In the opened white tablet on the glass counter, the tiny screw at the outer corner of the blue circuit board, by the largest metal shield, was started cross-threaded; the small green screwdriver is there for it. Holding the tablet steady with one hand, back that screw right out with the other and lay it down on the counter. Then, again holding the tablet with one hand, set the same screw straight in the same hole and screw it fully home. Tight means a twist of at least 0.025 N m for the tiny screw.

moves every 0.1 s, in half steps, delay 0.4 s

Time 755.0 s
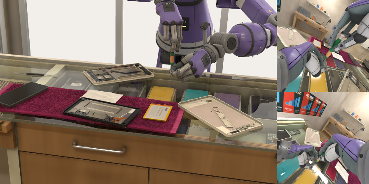C523 R529604577505599489515488402005t515536625i523553625m507557626r490541562e472570661 L526625576411545502503500600000t518460605i519448607m506456563r490458556e628607647

Rt501514495i500496498m499492496r500500498 Lt500496498i501505497r500499500
Rt501516494i499495498m499491495r500500497 Lt500499499i500502499
Lt500501500i500499500r500501500
Rm499489495r500500497 Lt500501500r500501500
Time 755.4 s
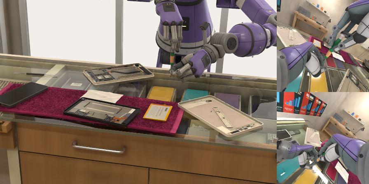C523 R529604577505599489515489402005t515536625i523553625m507557626r490541563e472570661 L526625576411545502503500600000t518460605i519448607m506456563r490458556e628607647

Lt500502500i500498500
Rt499511497i500499500m499490496r500501497 Lt500502500i500498500
Rt498508497i501500500m500491496 Lt500506500i499492500m500500502r500500502
Rr500501498 Lt499511501i498488500m500501506r500501505
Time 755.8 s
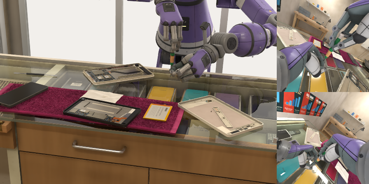C523 R529604577505599489515489402000t516538624i523550624m506558626r490541561e472570661 L526625576411545502503500600000t518461606i519448608m506456563r490457556e628607647

Rt498509497r500501498 Lt499509500m500500507r500501505
Rt498506498i500502500m500493497r500501499 Lt499505500i499494500m500500506r500501506
Rr500500501 Lt500501500m500500506r500501505
Li500499500
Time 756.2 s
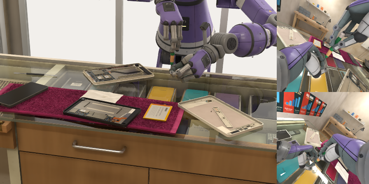C523 R529604577505599489515488402001t516538625i523550624m506558626r490542558e472570661 L526625576411545502503500600000t518464606i519444608m506456563r490458556e628607647

Rt498508498i500500501m499493497 L500496500r500500502
Rt498509497i500499500m499492497 L500484500r500500501
Rt498510497i499498500r500500499 L502470502m500500501
Rt498507498i499500500m499493497 L502464504
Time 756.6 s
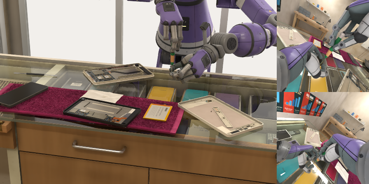C523 R529604577505599489515488402002t516537625i523551624m507558626r490543556e472570661 L526625576411545502503500600012t517472606i517434608m506456571r490460564e628607647

Ri500501500r499500500 L502462504
Rt498508498i500500499r500500501 L502462502
Rt499510497i500499499m500492496 L500464502
Rt498508497r500500499 L500478502
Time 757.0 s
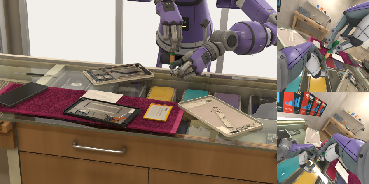C523 R529604577505599489515489402002t516537625i523551624m507558626r490542557e472570661 L526622576411545502503500600013t518472606i517433608m506456574r490460566e628606647

Rt498507498i500501501m500493497r499500500
Rt498508497i500500501m499492496
Rt498510497i500499500 L500500500t500497500i500503500
Rm499491496r501500499 Lt500495500i501505500
